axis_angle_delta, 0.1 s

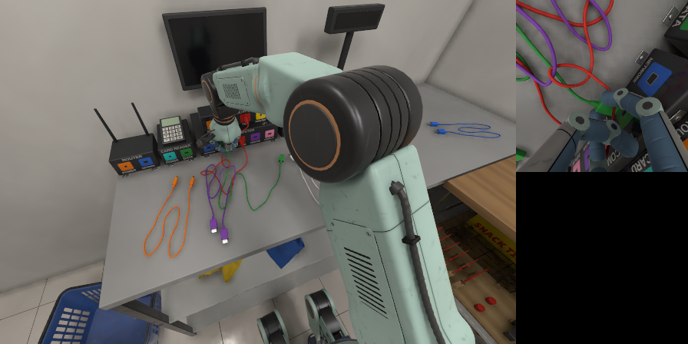R 619 96 40, 25 -1 -97, 97 -2 25, 22, tips 0 29 102, 13 0 144, -15 0 145. Base. Head -21 47. Camera 90 182 490, 64 -24 -73, -35 -94 0

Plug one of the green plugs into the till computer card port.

position: 0.5 0.0 0.0; gripper: 0.7; thumb: 0.0 0.0 0.0; index: -2.3 -0.3 -1.4; middle: 2.5 -0.3 -1.3
base: 0.0 0.0 0.0
